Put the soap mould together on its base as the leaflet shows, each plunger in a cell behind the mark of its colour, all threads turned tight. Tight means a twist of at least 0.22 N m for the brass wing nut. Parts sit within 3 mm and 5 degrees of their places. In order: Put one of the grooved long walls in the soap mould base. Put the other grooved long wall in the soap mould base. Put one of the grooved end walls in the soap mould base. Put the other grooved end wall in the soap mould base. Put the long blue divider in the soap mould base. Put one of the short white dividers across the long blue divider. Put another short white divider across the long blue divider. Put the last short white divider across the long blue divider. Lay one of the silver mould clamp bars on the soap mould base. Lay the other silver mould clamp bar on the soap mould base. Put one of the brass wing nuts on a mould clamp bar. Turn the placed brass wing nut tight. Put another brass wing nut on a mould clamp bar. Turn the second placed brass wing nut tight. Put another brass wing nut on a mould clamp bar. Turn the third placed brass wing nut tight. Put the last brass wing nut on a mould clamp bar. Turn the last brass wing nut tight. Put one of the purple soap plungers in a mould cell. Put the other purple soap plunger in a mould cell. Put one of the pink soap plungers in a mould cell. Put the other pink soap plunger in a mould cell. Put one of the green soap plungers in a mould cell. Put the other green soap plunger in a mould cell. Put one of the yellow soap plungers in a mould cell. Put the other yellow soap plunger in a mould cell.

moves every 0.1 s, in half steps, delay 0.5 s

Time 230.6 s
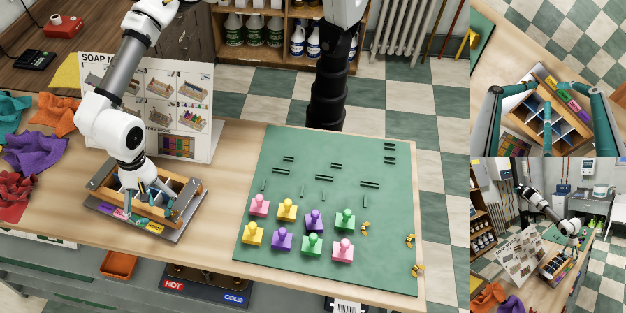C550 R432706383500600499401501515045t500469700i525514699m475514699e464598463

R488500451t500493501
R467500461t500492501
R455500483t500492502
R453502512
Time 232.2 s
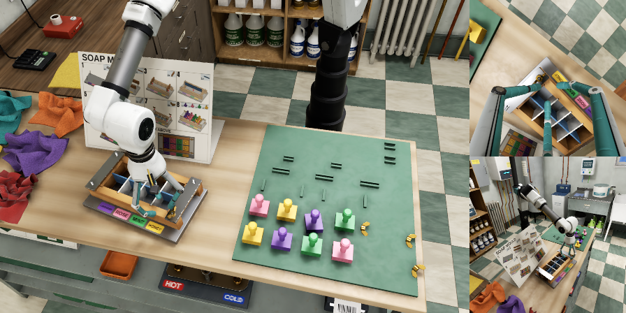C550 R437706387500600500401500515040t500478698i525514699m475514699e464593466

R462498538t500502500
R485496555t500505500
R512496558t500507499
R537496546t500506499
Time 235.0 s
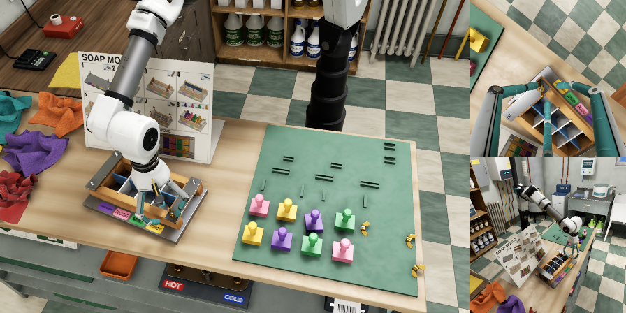C550 R439707380500600501401500515046t500469700i525514699m475514699e466597459

Rt500501500
R507496505
hold
hold
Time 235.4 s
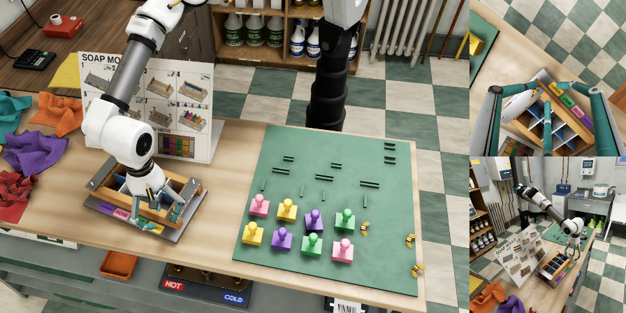C550 R437707379500600500401500515045t500469700i525514699m475514699e466598458

hold
R503498503t500505500i496498500m504498500
R505498504t500511500i492495500m509495500
R507498505t500503499i497498499m503499499
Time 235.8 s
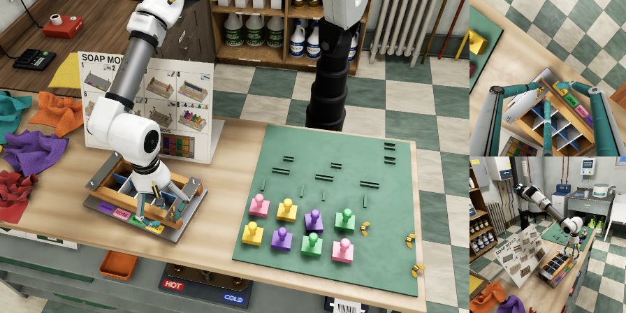C550 R440707380500600500401500515044t500472700i525514699m475514699e466596460

R509498504t500509497i489494497m511494497
R510498502t500516494i481489493m518489493
R510498502t500519493i477487491m523487491
R508498501t500510497i490494496m510494496
R507498503500508500500t500513497i491496497m510493496
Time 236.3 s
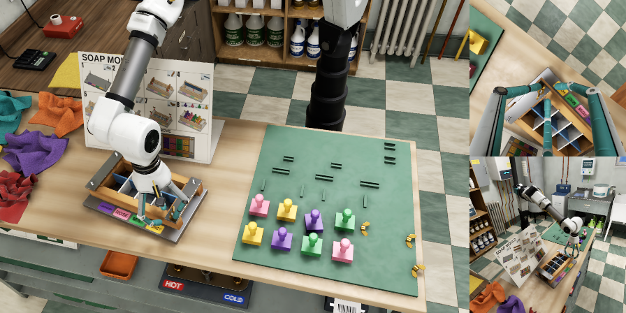C550 R440707380500600500401500515030t500478700i519511699m481511699e466596460

R505498504500542500500m510493497e502514490
R503498508500582500500i491496498m509493497
R500500509500614500500t500508498i495498499m505494498
R497500512500630500500t500504499i498500500m500496500
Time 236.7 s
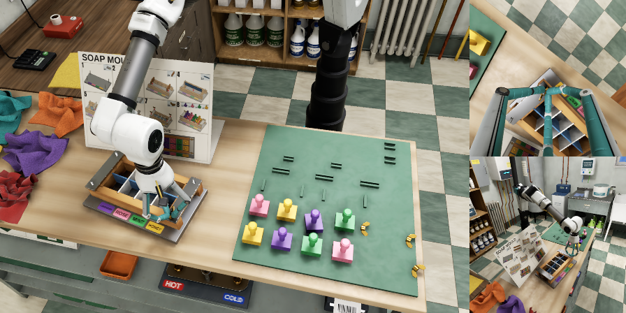C550 R442708380500600500401500515002t500488696i504501694m496504694e466596460

R499500513500636500500t500502500i501502501m496497501
R501500513500636500500t500501501i503503502m494498502
R503500512500636500500t500500501i504504502m492499503
R505498513500638500500t500499501i504504502m491500503
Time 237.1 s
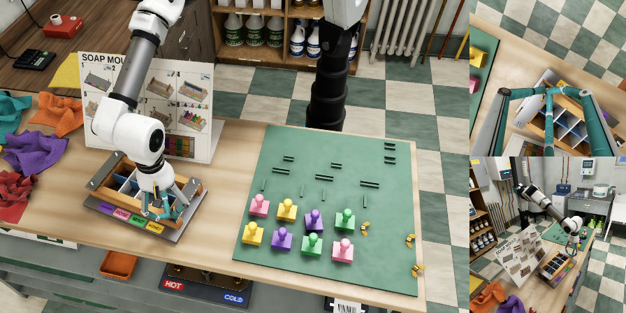C550 R442707380500600500408500539002t500489697i505501695m498506695e466595460

R508498512500638500500i503503501m491501503
R507498509500638500500t500501500i503502501m494500502
R508500508500638500500
R508498508499638502500t500501500m495500501
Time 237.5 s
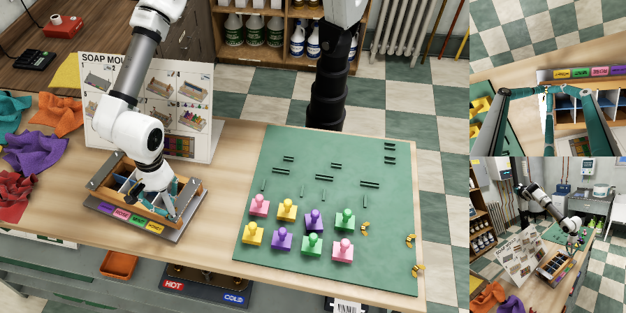C550 R441707382500600500458500591006t500487698i508503697m498506695e468592459

R510498507499638502500
R511498505500638500500i501501500
R512500503500638500500
R510500502500638500500
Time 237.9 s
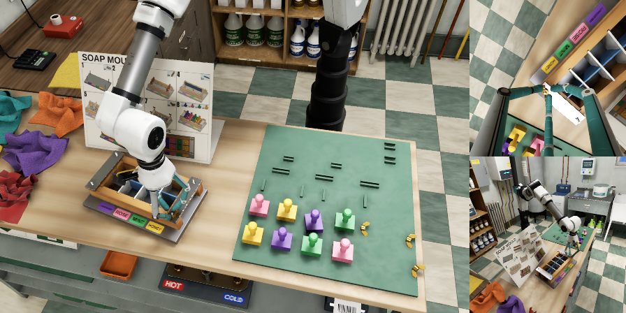C550 R442707383500600500531500595015t500484700i512507698m491508698e471587457

R510500502500638500500
R508500501500632500500t500503499
R507500503501596498500
R507500505501556498500
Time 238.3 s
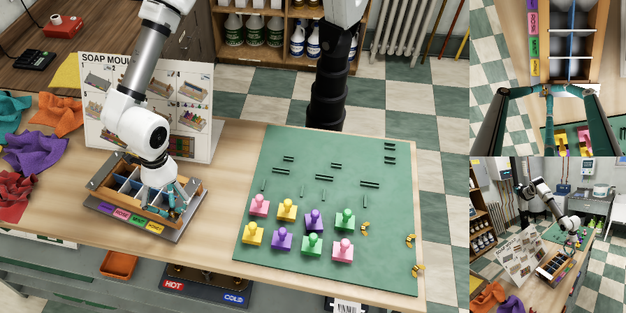C550 R444707383500600500588500548017t500482700i513507699m493510698e475583454

Rm488496503
hold
hold
hold
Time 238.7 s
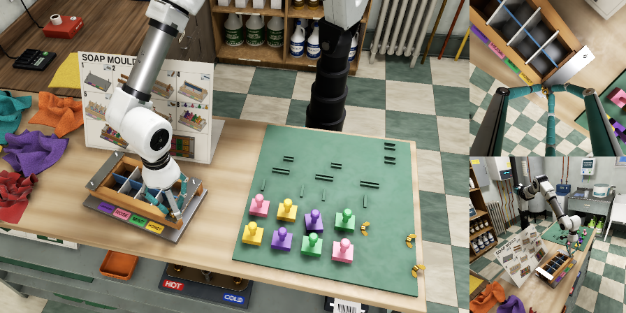C550 R445707382499600500597501477019t500480700i513508699m497512697e481580449

R502496505500500500500
hold
hold
hold
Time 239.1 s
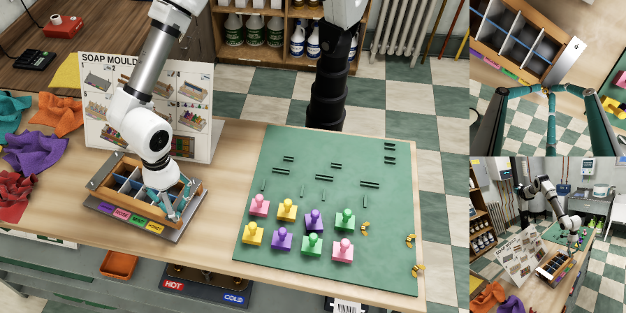C550 R445707382499600499593500462019t500480700i513508699m498512697e483579448

R502496505500500500500
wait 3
Rm490499503
R503498508501496498500t500504499m488496503
R504496511501492498500t500503499i502501501m487497503
R504488511503486499500t500502499m486497502
R506478511503480499500t500502499i502501500
R519464506503472499500i501501500m487500503
R537452501501464498500t500504499m488499503
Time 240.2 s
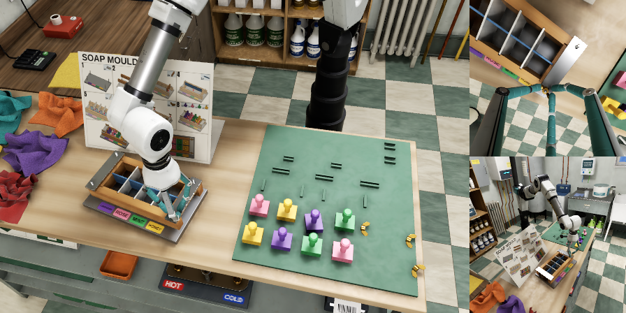C550 R445707382499600499593501463020t500480700i513508699m498513697e483579448

R568452490500456500500t500506498m489497502
R600460480500448500500t500507498m497497500
R625472469500440500500t500501500m502498499
R644486465500432500500t500499500
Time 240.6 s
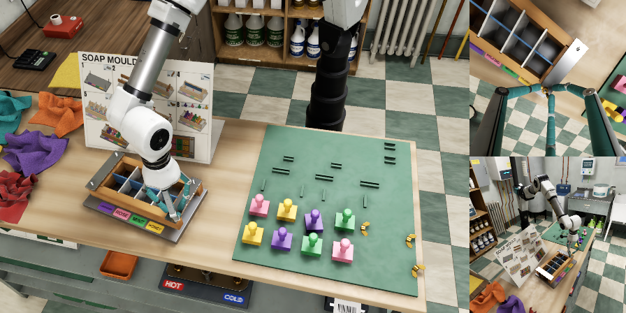C550 R445707382499600500595500469023t500478701i515509699m494513698e483578448

R655494459501428498500
R662498459501424498500t500499500
R664496458501424498500
R665496461500424500500
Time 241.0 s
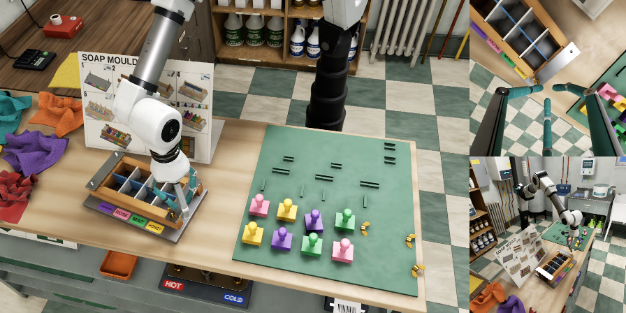C550 R453700381500600500600500491026t500483699i516509699m480510700e485573450

R665496461500424500500
R665498461500424500500
R665498461499424497500
R665496461499424497500
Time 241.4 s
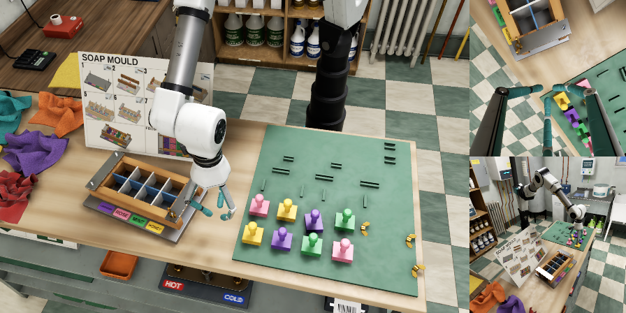C550 R477699375500600500596500529024t500482699i516509699m483509699e490570447

R663496462499424497500
R663496462501424498500
R664498460501424498500
R665498461499424497500
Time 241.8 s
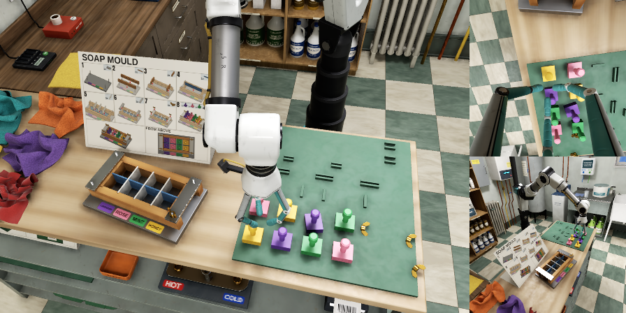C550 R503699367499600500576501565024t500482699i516509699m483509699e497571441

R665498461499424497500e595538443
R665496463499424497500e604538447
R666496463498424499500e609544449
R664500464498426499500e609552454
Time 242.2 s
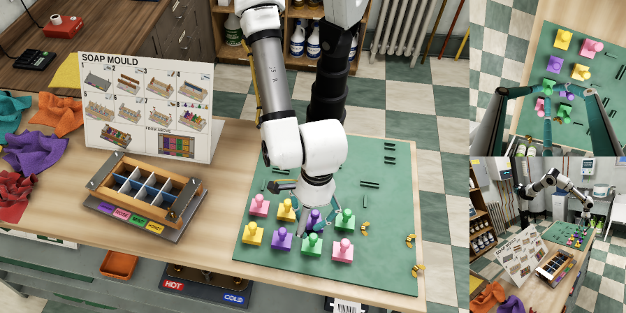C550 R529699360499600500542500591024t500482699i516509699m483509699e506575433

R654506467499432497500e607558459
R635514469499438497500
R608530477499450497500
R579544484499462497500
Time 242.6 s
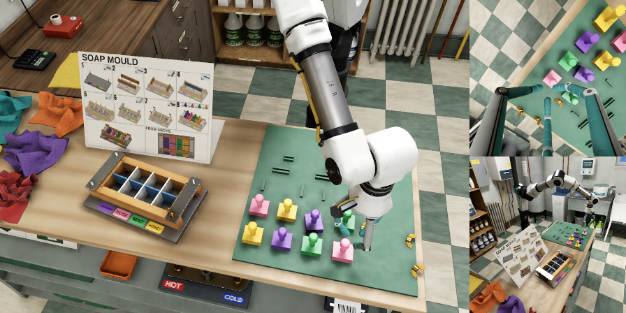C550 R555699353499600501502499600024t500482699i516509699m483509699e521579424

R547560492
R523570497498488499500
R508568501498496499500
R503562503e520544489
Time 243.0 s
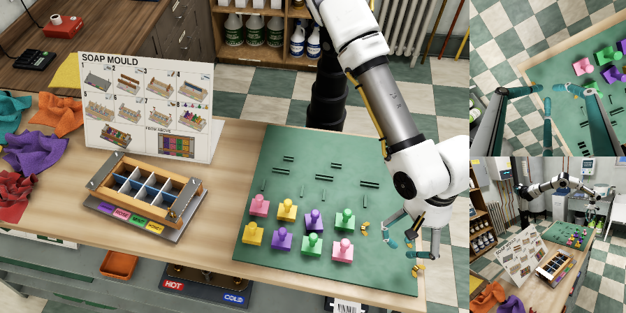C550 R579700347499600501464499593024t500482699i516509699m483509699e538586417

R502546505e525528493
R500532504e529516498
Re522510499
R500506504
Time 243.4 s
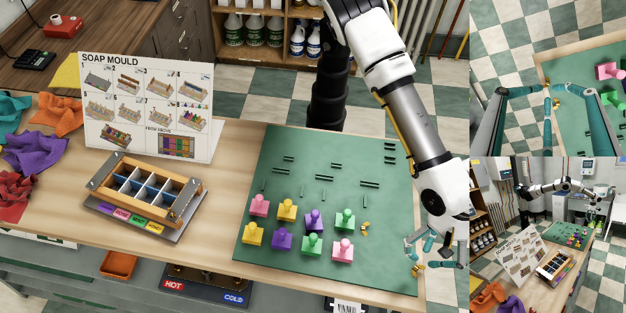C550 R590710344500600500448499586024t500482699i516509699m483509699e548597414

hold
hold
hold
hold
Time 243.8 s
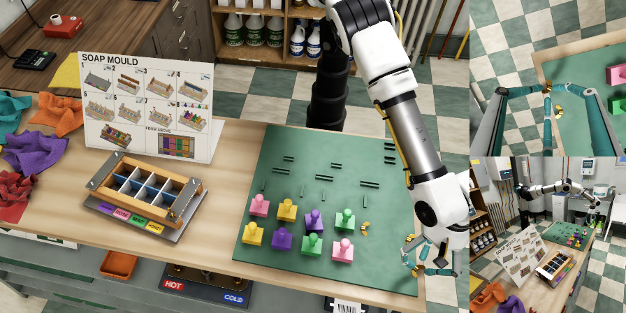C550 R590717344500600500448500586024t500482699i516509699m483509699e551599413

R498496506500496500500
R495498507500490500500
R494502508500486500500
R493508510500486500500
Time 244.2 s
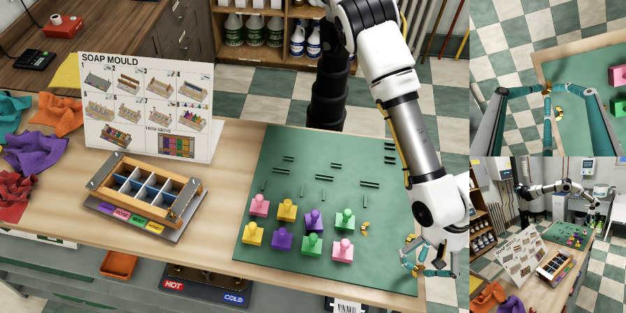C550 R590719344500600500448500586024t500482699i516509699m483509699e552599413

R496514509500490500500e510514498
R495516507e526508500
R498512506e534504502
R500508504e536504503
hold
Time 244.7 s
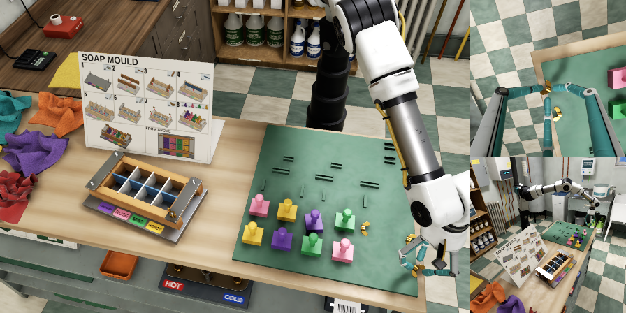C550 R589719345500600500444500583024t500482699i516509699m483509699e552598413

hold
hold
hold
hold
